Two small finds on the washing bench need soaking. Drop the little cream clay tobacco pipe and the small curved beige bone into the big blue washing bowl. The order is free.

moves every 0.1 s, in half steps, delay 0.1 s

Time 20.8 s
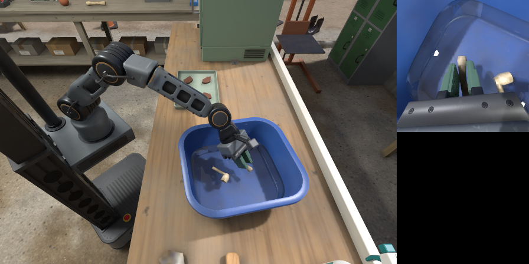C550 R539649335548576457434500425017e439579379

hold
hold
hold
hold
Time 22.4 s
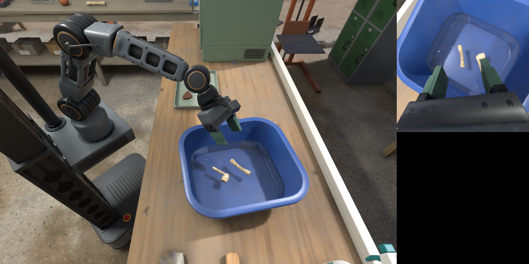C550 R520616343549576457434500425070e415560387

R444444516
R454456514
R465468509
R477478505
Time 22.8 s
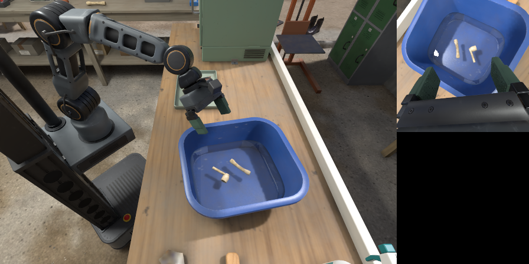C550 R509605346549576457433500425094e404555390

R488490502
hold
hold
hold
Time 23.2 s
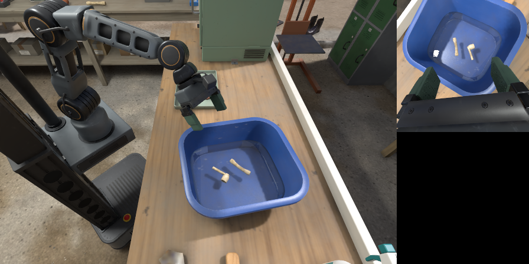C550 R508605347549576457433500425094e402555390

hold
hold
hold
hold
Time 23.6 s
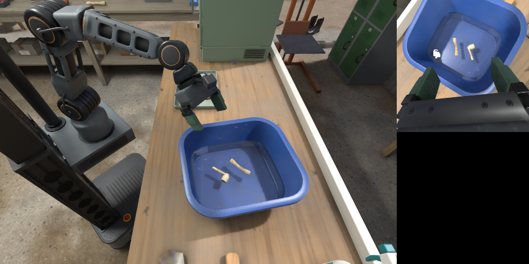C550 R508605347549576457433500425094e402555390

hold
hold
hold
hold
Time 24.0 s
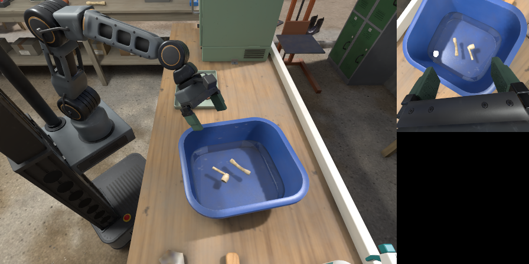C550 R508605347549576457433500425094e402555390

hold
hold
hold
hold
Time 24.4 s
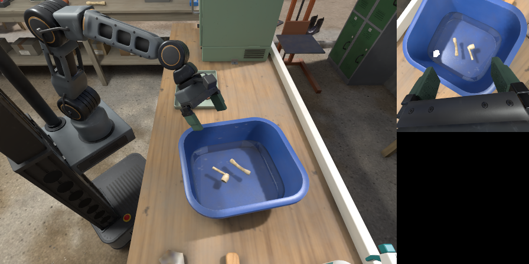C550 R508605347549576457433500425094e402555390

done
